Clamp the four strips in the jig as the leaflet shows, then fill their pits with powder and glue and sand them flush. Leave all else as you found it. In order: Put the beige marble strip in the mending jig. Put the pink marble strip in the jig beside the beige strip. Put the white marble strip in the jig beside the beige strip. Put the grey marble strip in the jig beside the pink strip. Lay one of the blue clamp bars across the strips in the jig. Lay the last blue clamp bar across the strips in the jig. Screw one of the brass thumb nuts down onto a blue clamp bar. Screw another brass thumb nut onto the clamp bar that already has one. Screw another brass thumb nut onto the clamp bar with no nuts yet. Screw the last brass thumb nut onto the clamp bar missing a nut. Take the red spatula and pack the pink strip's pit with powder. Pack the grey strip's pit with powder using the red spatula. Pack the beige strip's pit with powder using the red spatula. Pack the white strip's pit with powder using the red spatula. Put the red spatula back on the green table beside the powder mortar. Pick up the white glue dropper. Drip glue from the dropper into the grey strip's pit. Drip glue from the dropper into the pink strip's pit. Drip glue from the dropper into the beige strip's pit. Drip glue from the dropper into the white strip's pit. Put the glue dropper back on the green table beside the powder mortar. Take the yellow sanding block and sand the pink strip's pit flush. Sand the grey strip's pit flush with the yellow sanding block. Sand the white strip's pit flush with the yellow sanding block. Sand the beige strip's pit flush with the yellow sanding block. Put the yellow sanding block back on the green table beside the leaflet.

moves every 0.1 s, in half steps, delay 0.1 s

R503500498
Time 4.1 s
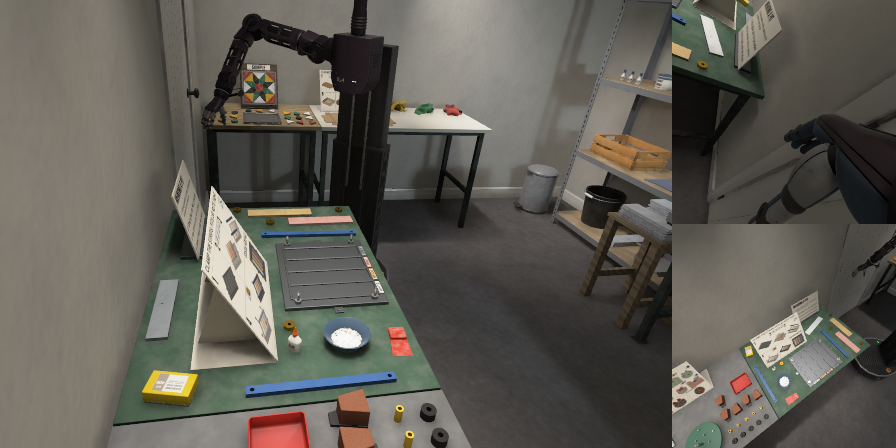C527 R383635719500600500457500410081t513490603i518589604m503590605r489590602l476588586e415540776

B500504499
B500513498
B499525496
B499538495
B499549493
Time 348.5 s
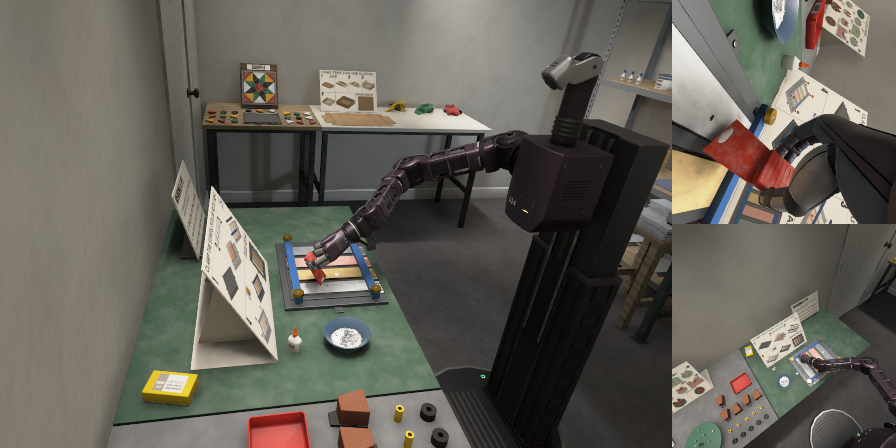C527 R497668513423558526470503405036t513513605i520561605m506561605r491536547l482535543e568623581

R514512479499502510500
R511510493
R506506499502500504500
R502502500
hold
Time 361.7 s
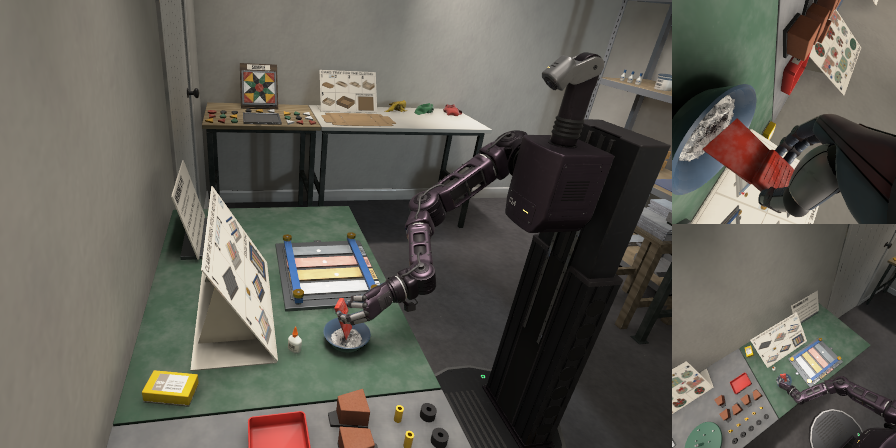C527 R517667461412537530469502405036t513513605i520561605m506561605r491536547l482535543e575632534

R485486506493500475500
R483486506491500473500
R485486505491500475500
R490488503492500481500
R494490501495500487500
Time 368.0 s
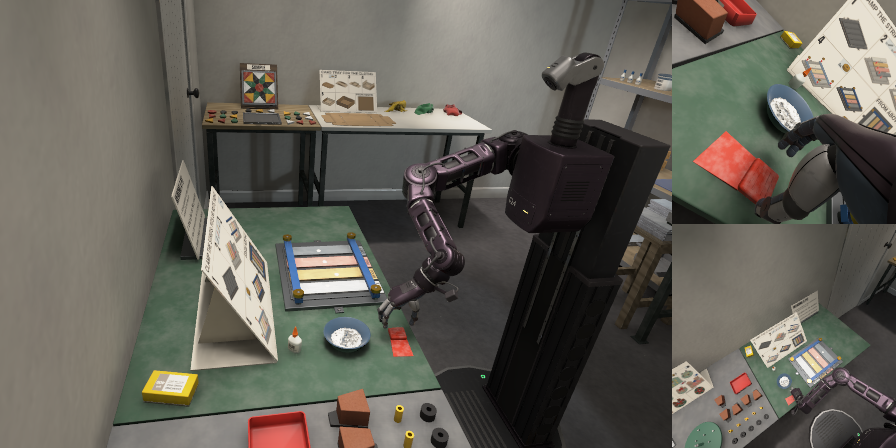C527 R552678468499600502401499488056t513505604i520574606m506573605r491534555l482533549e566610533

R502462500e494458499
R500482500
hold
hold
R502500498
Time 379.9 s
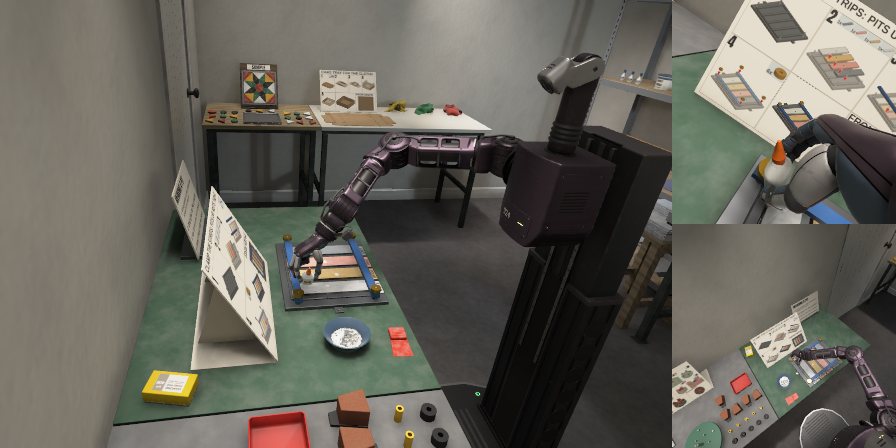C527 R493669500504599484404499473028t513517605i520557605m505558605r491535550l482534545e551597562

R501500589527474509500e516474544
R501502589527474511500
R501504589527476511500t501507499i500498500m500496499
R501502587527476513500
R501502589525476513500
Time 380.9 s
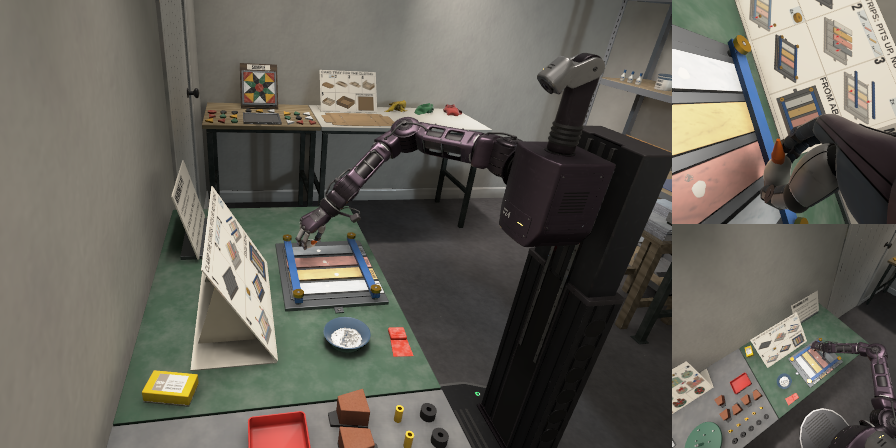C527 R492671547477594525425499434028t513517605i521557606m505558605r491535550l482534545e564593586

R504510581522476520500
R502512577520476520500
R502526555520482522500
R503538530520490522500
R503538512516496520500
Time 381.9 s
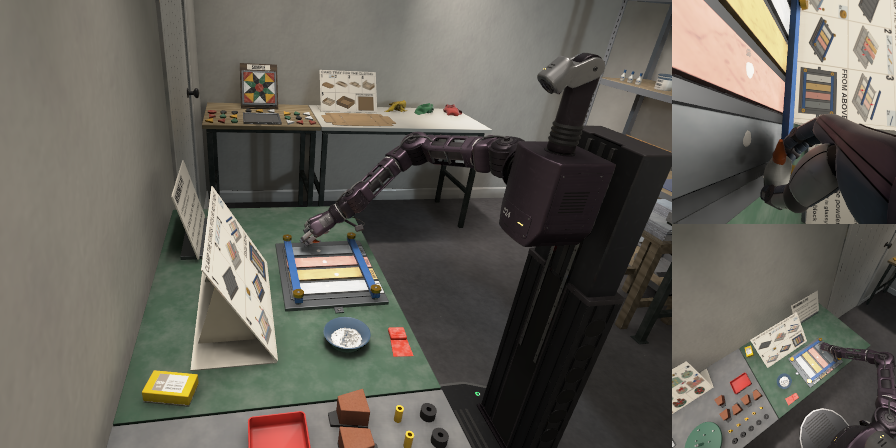C527 R491680565450577539438500422028t513517605i521557606m505558605r491535550l482534545e573607594

hold
hold
R502498496
hold
hold
Rt499507499
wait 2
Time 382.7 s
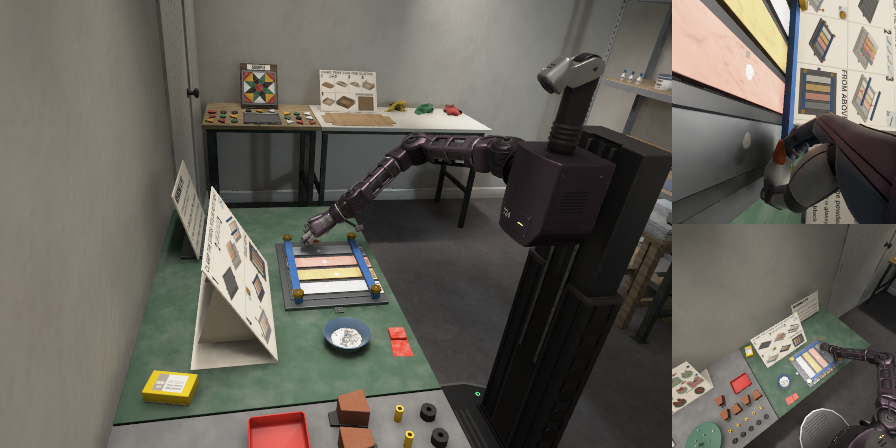C527 R491680564450577539438500422028t513517605i521557606m505558605r491535550l482534545e573607594

R500498496504494502500
R501498494506486503500
R501498490510478505500
R501498490512472505500
R501500488511468507500
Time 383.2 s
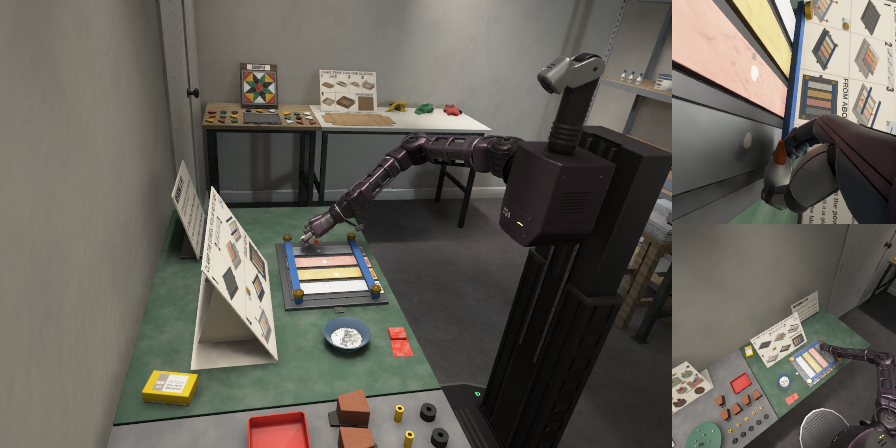C527 R491680563446575538445502417028t513517605i521557606m505559605r491535550l482534545e573607594

R501498488511466507500
R501500488513466507500
R499498488513464507500
R501500486514464505500
R501498488514466505500
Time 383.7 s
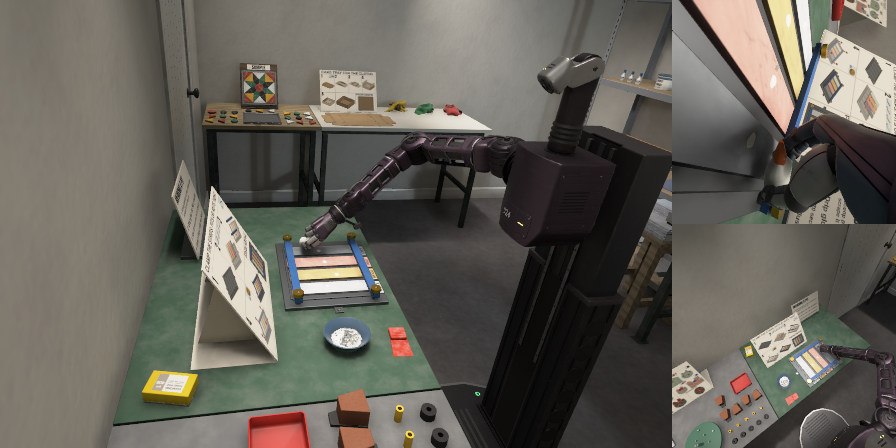C527 R490680560430567526474510404028t513517605i521557606m505559605r491535550l482534545e573606594

R499498488513466507500
R499500488513466507500
R499500488513466507500
R499498488511464507500
R499498488511464507500
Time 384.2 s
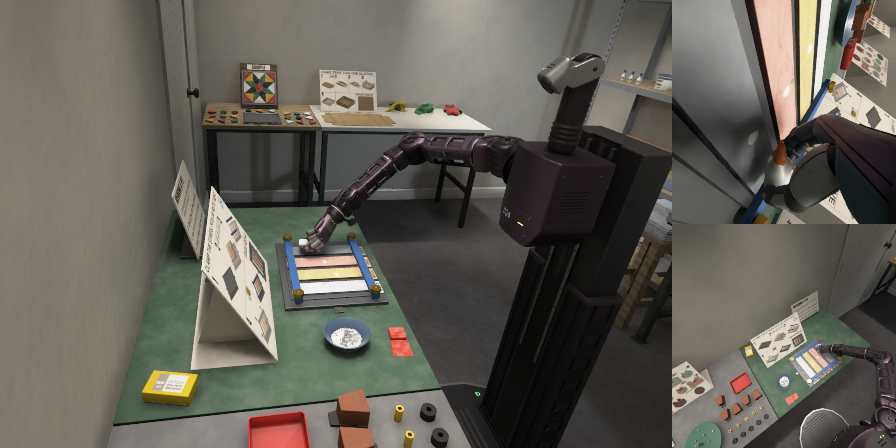C527 R490680557421561512501520402028t513517605i521557606m505559605r491535550l482534545e572606593

R499500488514466505500
R499498490514468505500
R499498490512472505500
R501498492510478505500
R501498494505484507500
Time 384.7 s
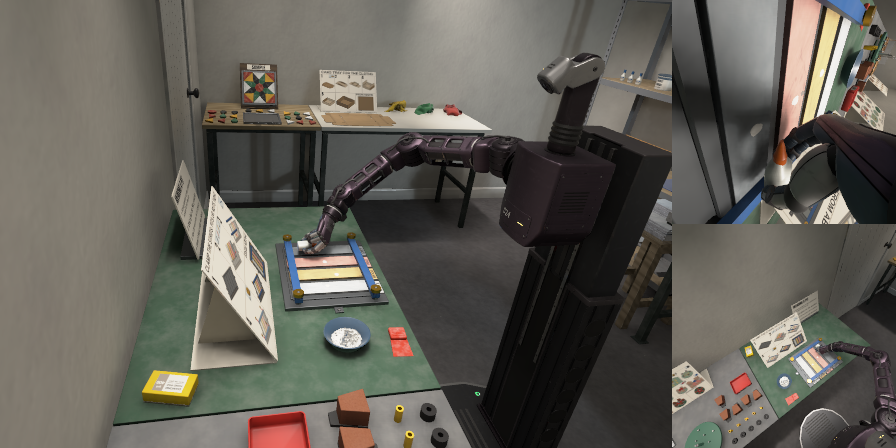C527 R489679554417556493529532410028t513517605i521557606m505559605r491535550l482534545e569607590

R503498494496490518500
R504496496489496529500
R506494501486500537500
R508492503486502539500
R508494503489502531500
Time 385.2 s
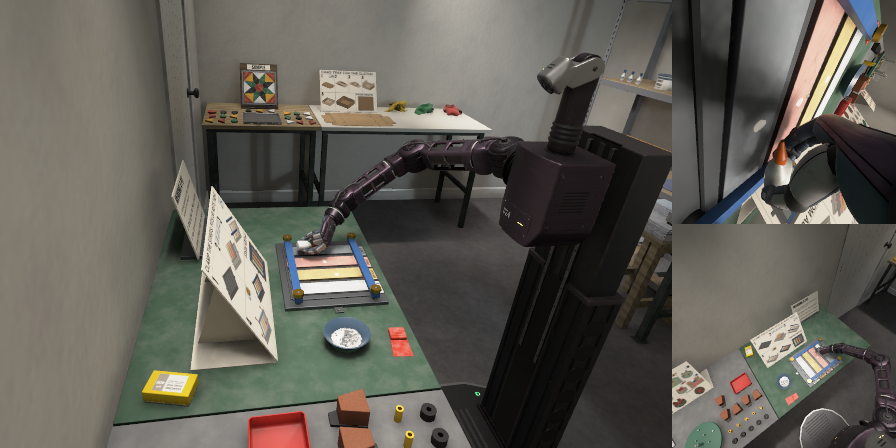C527 R489678553408537485528533410028t513517605i521557606m505559605r491535550l482534545e576617593

R504496502492500521500
hold
R502498498500500504500
R502498496502500496500
R500500496505500488500t501507499
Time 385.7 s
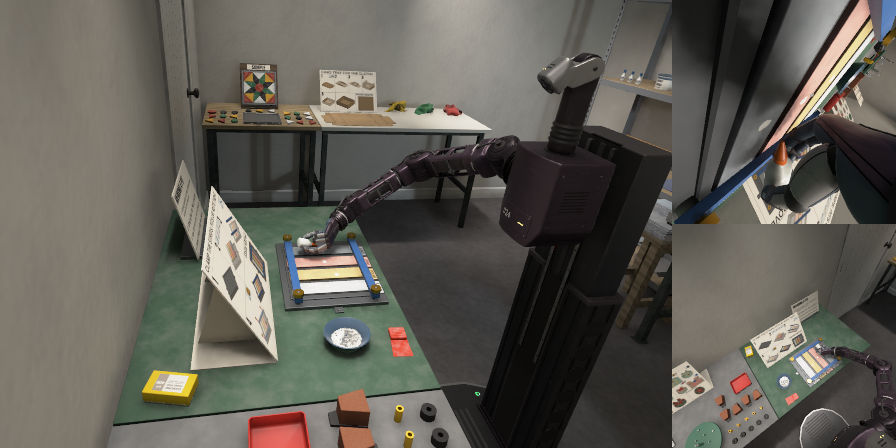C527 R489677553404524484523532408028t513517605i521557606m505559605r491535550l482534545e579620594

R496502496508500477500
R496504498513500467500
R496504498516500461500
R496502498516500463500
R498498500511500475500
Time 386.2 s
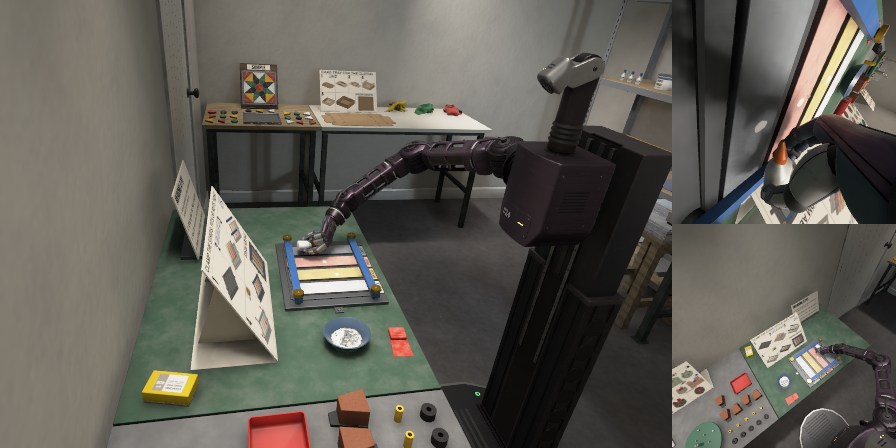C527 R489679553413548487531534411028t513517605i521557606m505559605r491535550l482534545e570609590

R500498500
hold
hold
R502498498
R502498498500498502500
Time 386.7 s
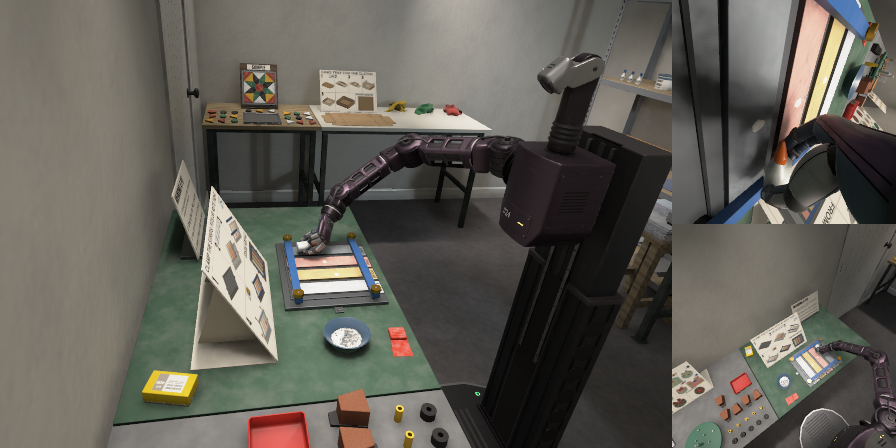C527 R489679553417555489534534412028t513517605i521557606m505559605r491535550l482534545e568607589

R504498496498492502500
R506498497498484504500
R509498495497478506500
R509498495497478506500
R506498497498482504500
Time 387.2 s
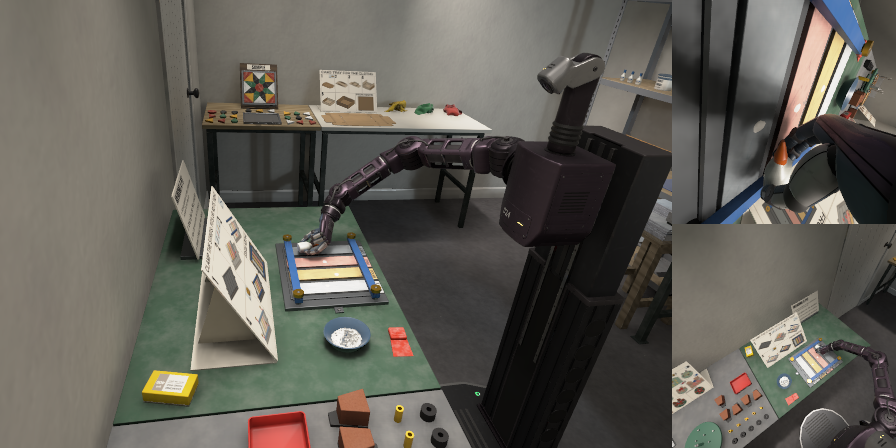C527 R490679552417552478543534416028t513517605i521557606m505559605r491535550l482534545e569609589

R504498496495488510500
R504496496488494523500
R506496501481500532500
R508496503478500536500
R508494503480500534500
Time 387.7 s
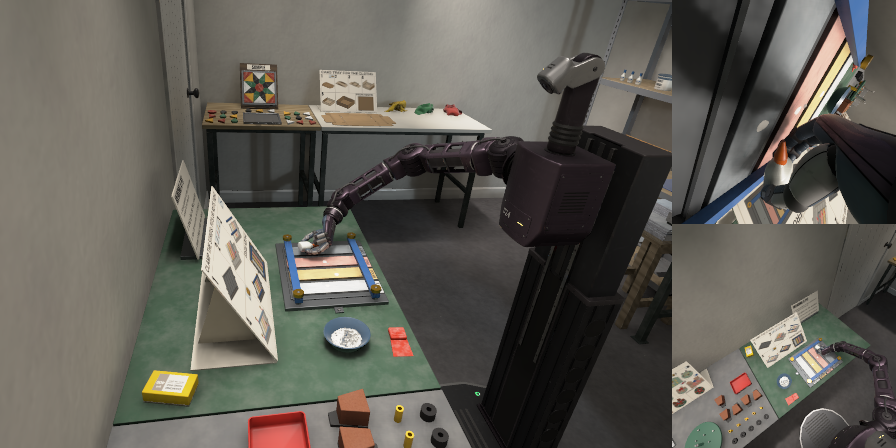C527 R490678552411531467542533416028t514517605i521557606m505559605r491535550l482534545e574617591

R506492501483500530500
R504494500488500523500
hold
R502500498500500498500t499507498
R498502496507500487500
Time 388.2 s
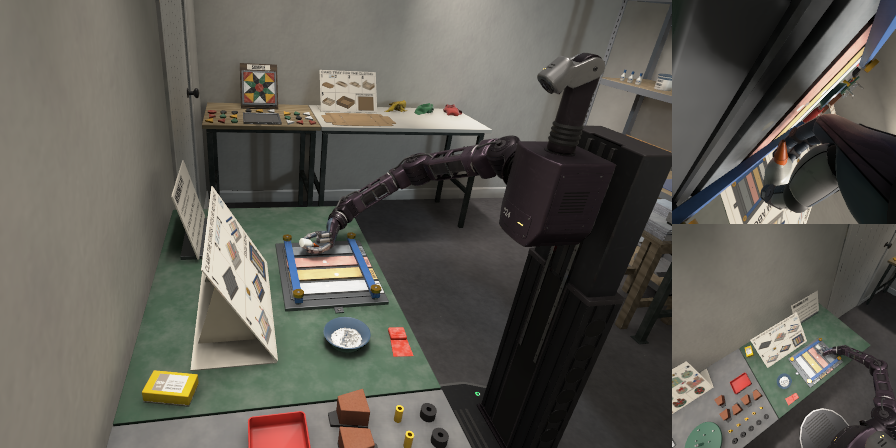C527 R491677552407515465538531413028t513517605i521557606m505559605r491535550l482534545e577623591

R496502496515500475500e480464500
R496502496519500468500
R496502498522500466500
R498502496524500464500
R498500496519500472500
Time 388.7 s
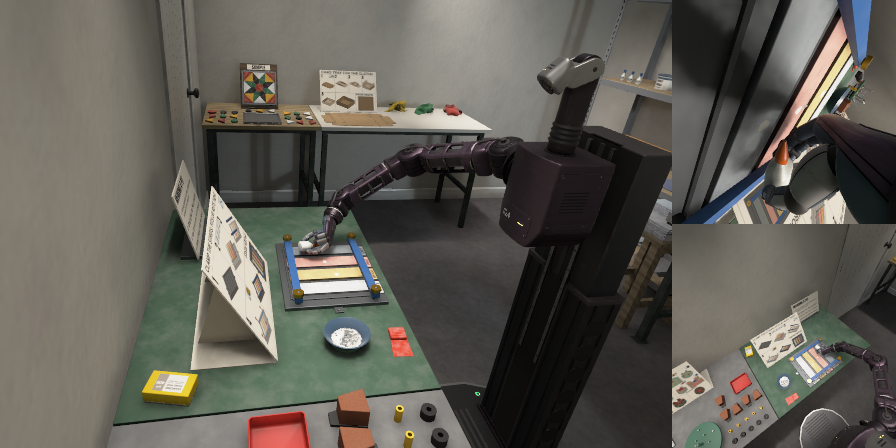C527 R490679552414540469545534417028t513517604i521557606m505559605r491535550l482534545e572615590

R500498498510502485500
hold
hold
hold
R505498490502494502500
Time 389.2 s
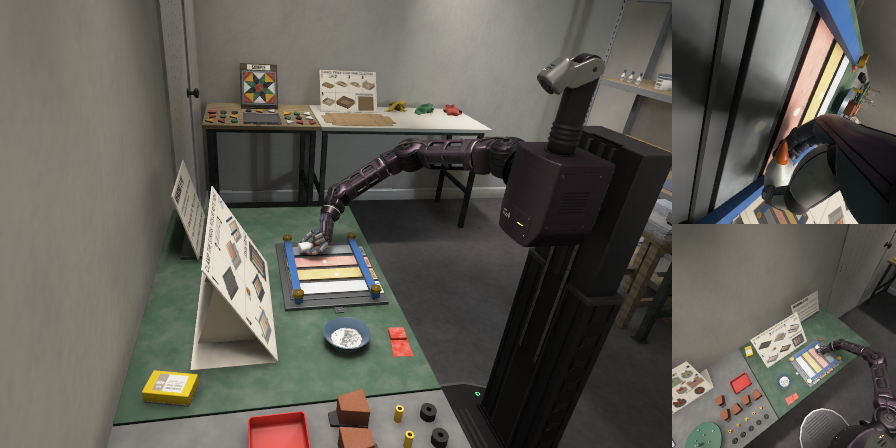C527 R490679552418550472548534419028t513517604i521557606m505559606r491535550l482534545e568610588

R508498479504488504500
R515498467505482507500
R518496458507478509500
R523496452509474509500
R523496448509472511500
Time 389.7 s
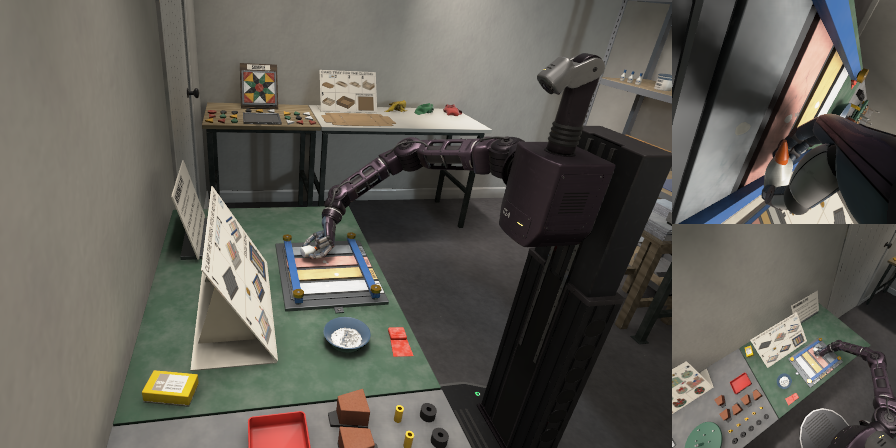C527 R493679544420547463557540428028t513517604i521557606m505559606r491535550l482534545e568610588

R521496450509472511500t500506499i499497499m500495498
R519498456507474509500
R513498467505482507500
R510498477501488506500
R507496489491494513500
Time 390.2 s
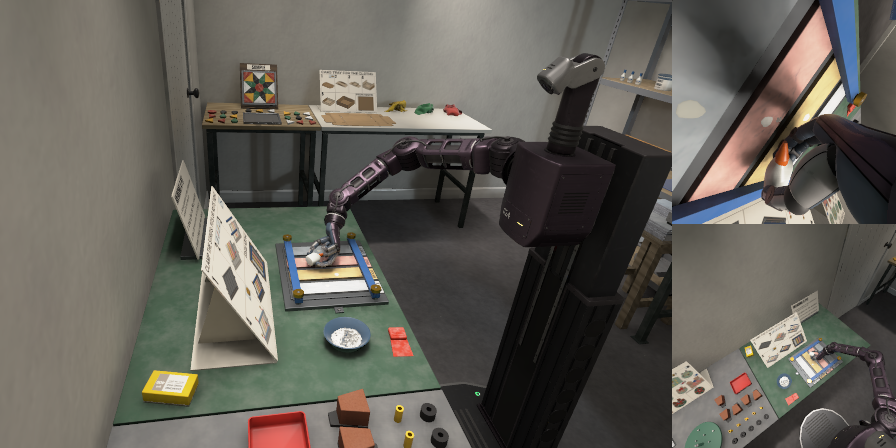C527 R497678533425544450567549444028t513517604i520557605m505558605r491535550l482534545e566609586

R506496497476498520500
R506496503469500525500
R506494505467500527500
R506492505471500523500
R504494504476500520500
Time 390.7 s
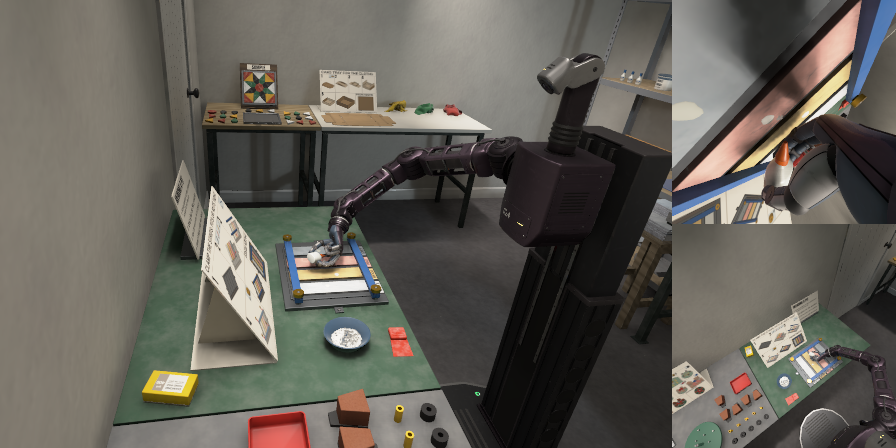C527 R498676533420515442558547433028t513517604i520557605m506558605r491535550l482534545e573619589

R502494500487500513500
R502498498
R500500496507500495500
R501504494518500486500e482468498
R499504494526500479500
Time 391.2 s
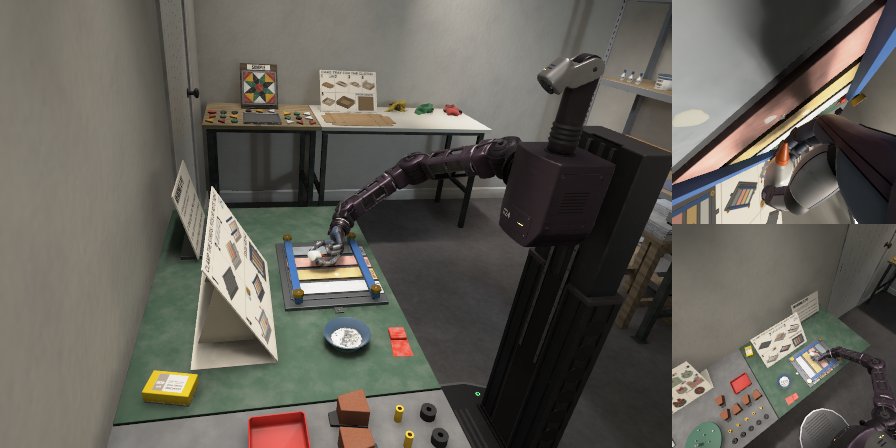C527 R498676533420512441557546432028t513517604i520556605m506558605r491535550l482534545e574621589

R499504494531500475500
R499502494533500473500
R498500496533500475500
R498500498522500484500
hold
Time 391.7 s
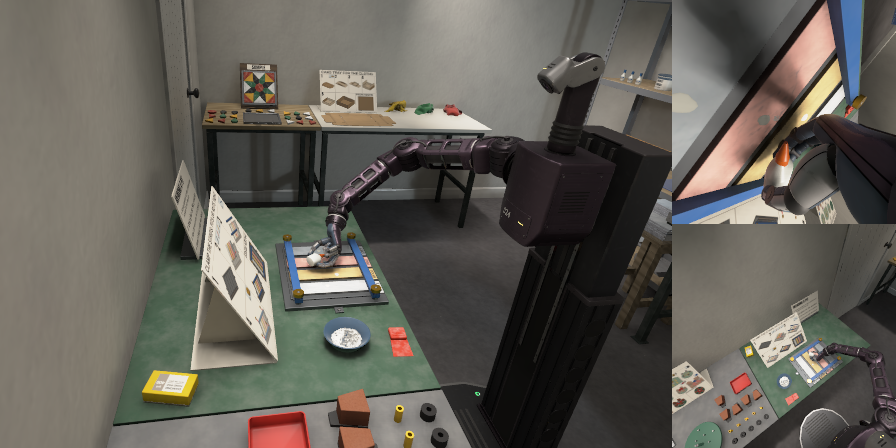C527 R498678532426542448567550445028t513517604i520556605m506558605r491535550l482534545e566609586

R502498500
hold
hold
hold
R509498487
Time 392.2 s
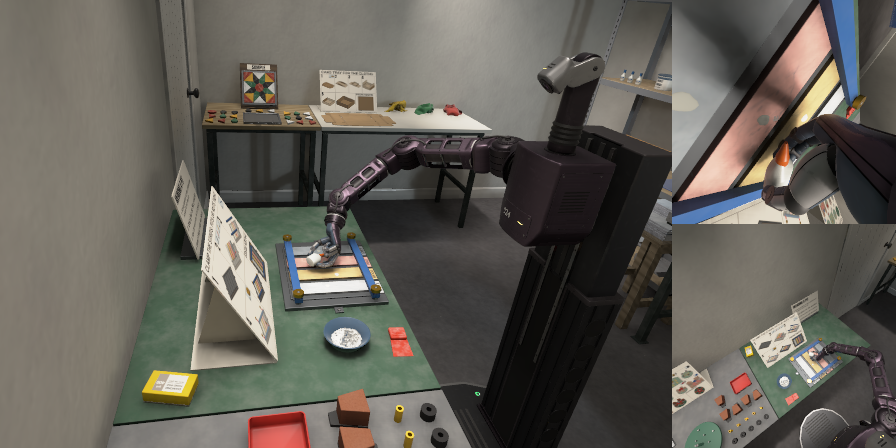C527 R498678533426544449567550446028t513517604i520556605m506558605r491535550l482534545e565608585

R517498474
R524496460500500502500
R529494451498500502500
R532494447
R529496449
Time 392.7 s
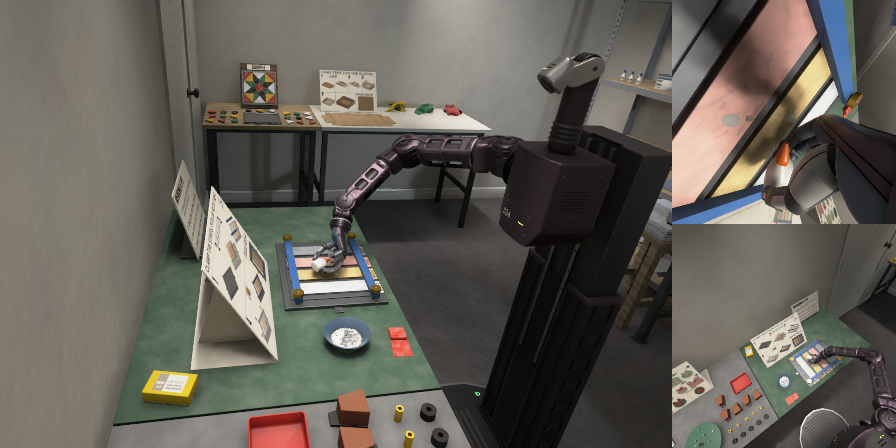C527 R503678524426543449567550445028t513517604i520556605m506558605r491535550l482534545e565607586

R524496458498498502500
R519498470498498504500
R512498485487498511500
R507496495474498519500
R506496503467500525500
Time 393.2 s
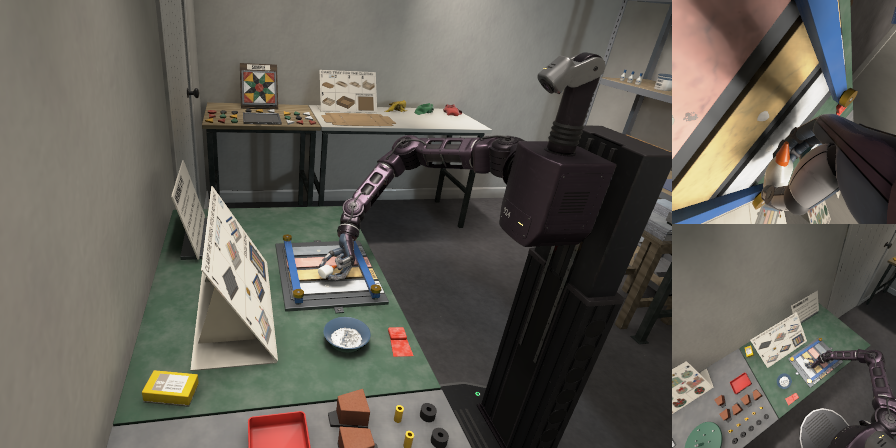C527 R507677516424533444564549441028t513517604i520556605m506558605r491535550l482534545e568611587

R506494505469500527500
R506494505471500525500
R504494504476500520500
R502496500485502512500
R502498498496500504500
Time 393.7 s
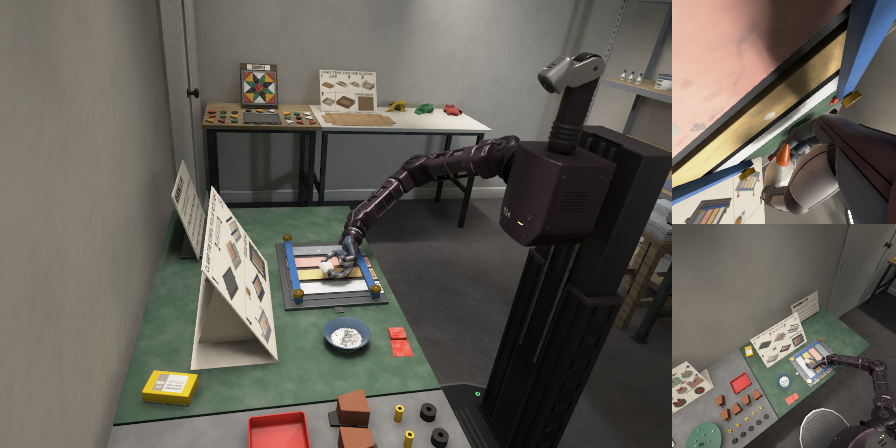C527 R508675517420507440556546431028t513517604i520556605m506558605r491535550l482534545e577624590

R500500496509500495500
R499502494518500486500
R497504494526500481500
R499504494531500475500
R498502496533500473500
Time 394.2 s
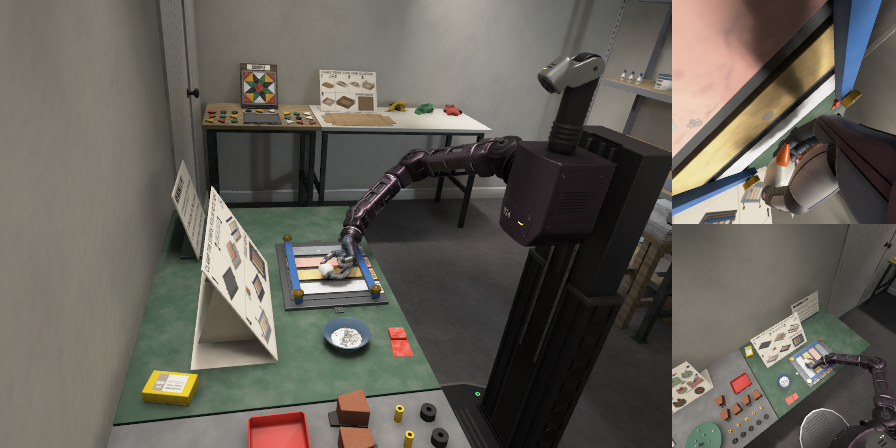C527 R507676517421522442560549437028t513517604i520556605m506558605r491535550l482534545e573619589

R498502496531500475500
R498500498522500484500
Rt501506500i500499500
hold
hold
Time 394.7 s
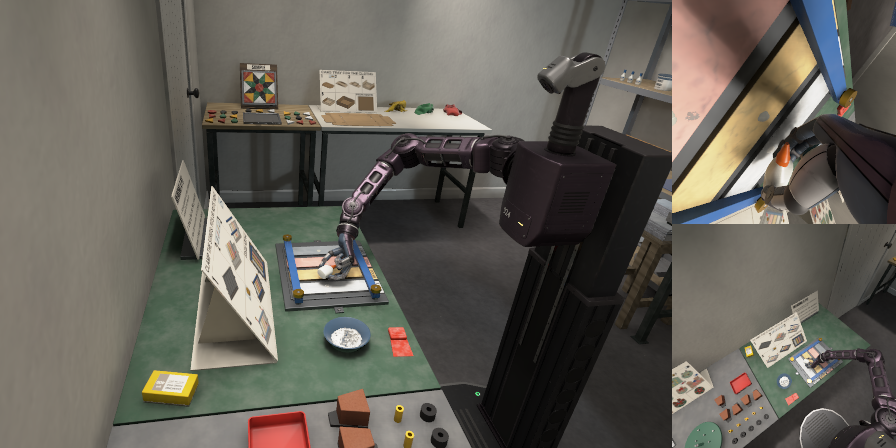C527 R507677516426542448567550445028t513517604i520557605m506558605r491535550l482534545e565606585

R496498481504500504500
R490500463507500511500
R482500444511500515500
R480500440510498517500
R481498446509498515500
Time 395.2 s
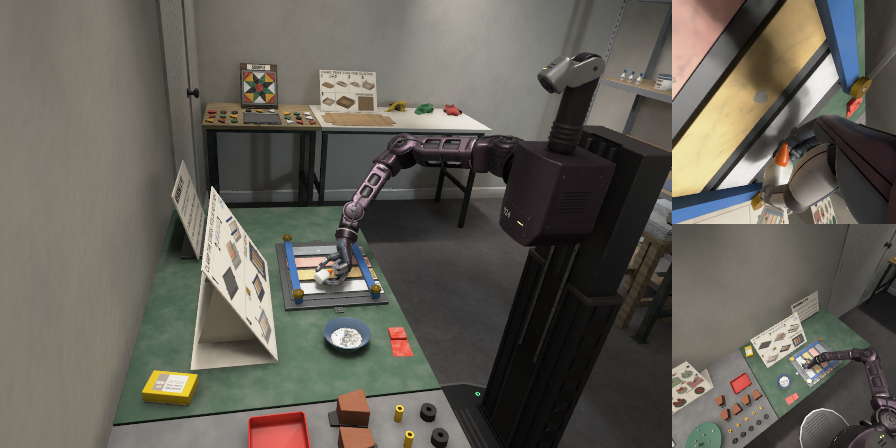C527 R504677509423539450563558448028t514517605i520557606m506558605r491535550l482534545e561605580

R488500459505500513500
R496498476492500517500t499507499
R503498490478500522500
R506496503469500525500
R505494507467500527500
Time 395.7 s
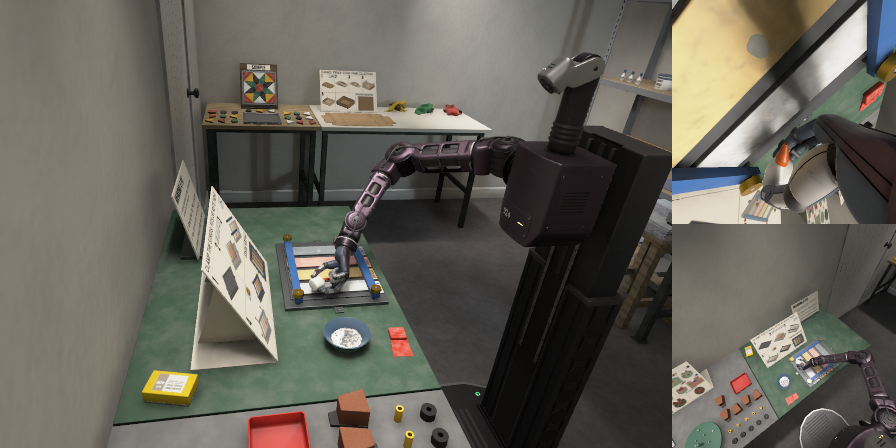C527 R502677501418520447553562442028t513517605i520557606m506558605r491535550l482534545e563616578

R503492506471500525500
R503492506476500522500
R504494504484502514500
R502498502493502505500
R500500496507500495500
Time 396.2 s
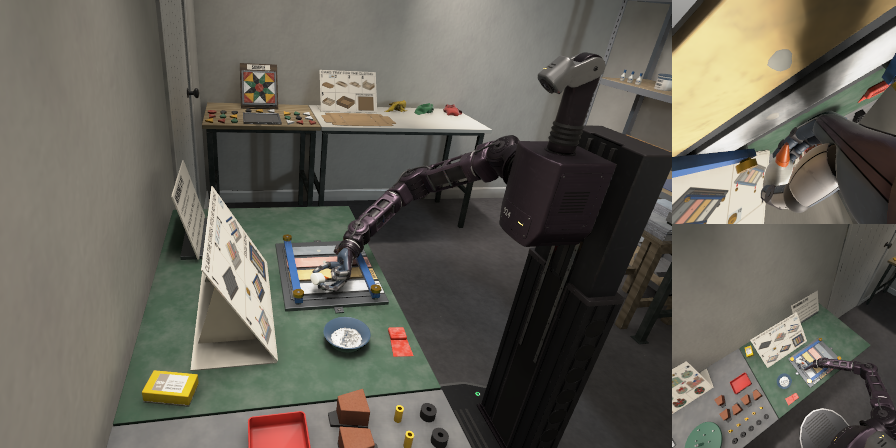C527 R502675503416499446544559432028t513517605i520557606m506558605r491535550l482534545e574632581

R501504492518498486500
R499504492526500481500
R498504496531500475500
R498502498533500473500
R498502500533500475500
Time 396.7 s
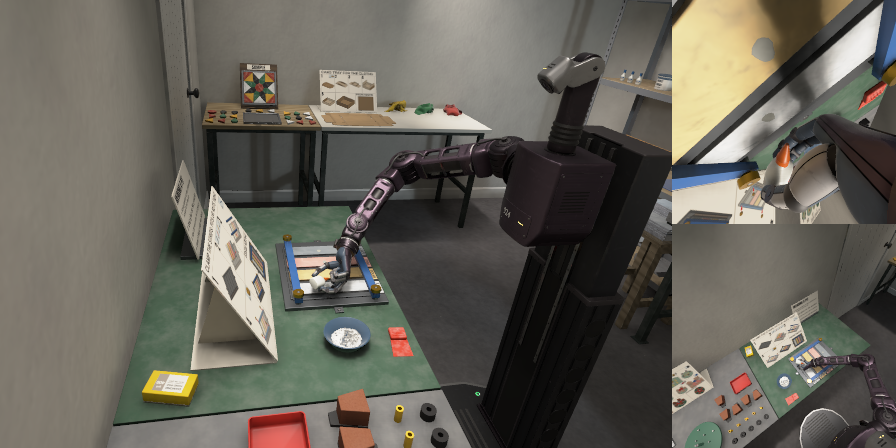C527 R502677501419525448555563445028t513517605i520557606m506558605r491535550l482534545e561612577

R498500502522500484500
hold
hold
R502498498502500498500
hold
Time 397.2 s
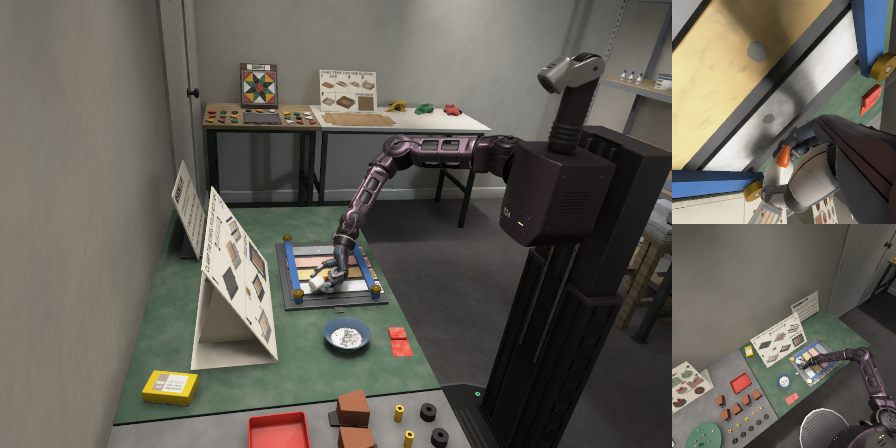C527 R501677502421535450559564451028t513517605i520557606m506558605r491535550l482534545e556604573

R502498496
hold
R504496498502500498500
R504488498507500495500
R504480498515500488500
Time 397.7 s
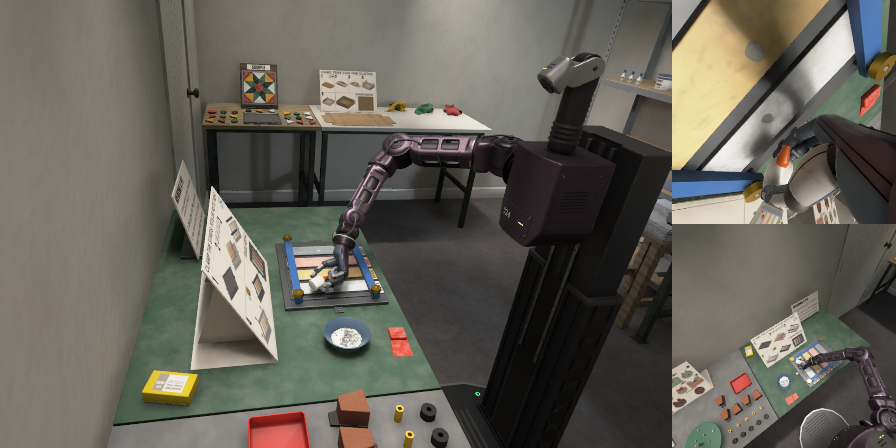C527 R501677502422538451561564453028t513517605i520557606m506558605r491535550l482534545e555601571

R502470502522504480500
R502468518522512480500
R502474540516526482500
R503482553512534483500e504444496
R502484555508536485500e509466513
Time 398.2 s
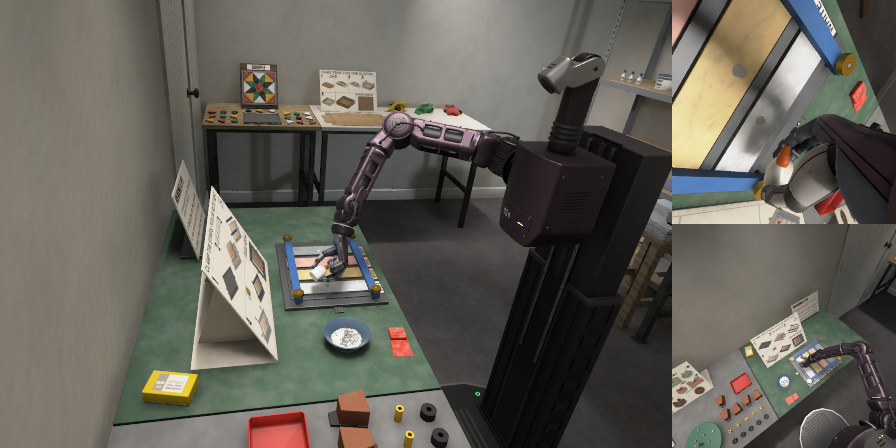C527 R502671508424556467564561454028t513517605i520557606m506558605r491535550l482534545e552585564

R501486550507536487500e512482523
R501488548506538484500e511488525
R501488546506538484500e510490521
R501488544504538484500e510490519
R502490542504538484500e510490517
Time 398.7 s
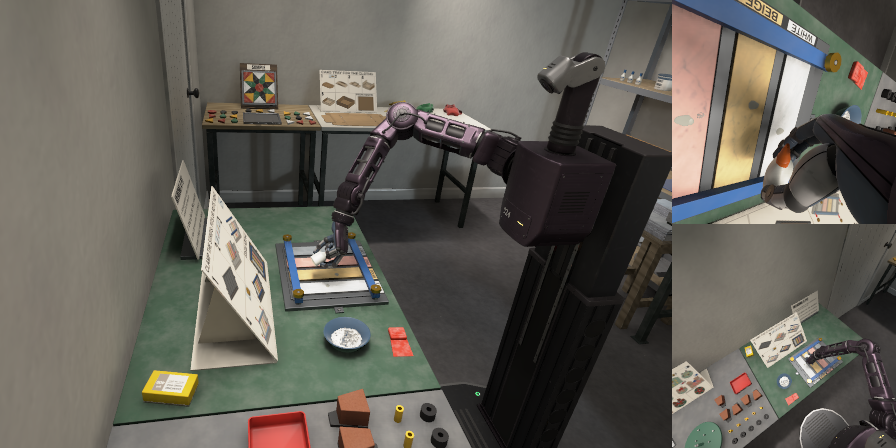C527 R502669522426567495555556438028t513517605i520557606m506558605r491535550l482534545e554579569

R502492540502538484500e510496519
R500492538502536484500e510502521
R500494538500536484500e510510523
R500494538500538484500e513512528
R500494536499538486500e513516528
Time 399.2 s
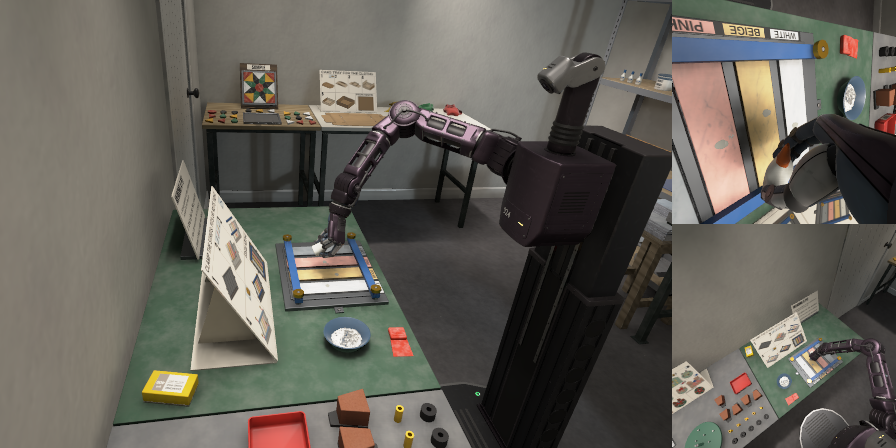C527 R502667534440578520537549421028t513517605i520557606m506558605r491535550l482534545e557580575

R500494534497536486500e513520528
R499494534495536485500e513526528
R498494536495536485500e515526528
R499494534495536485500e512530523
R500494534495536485500e512526521
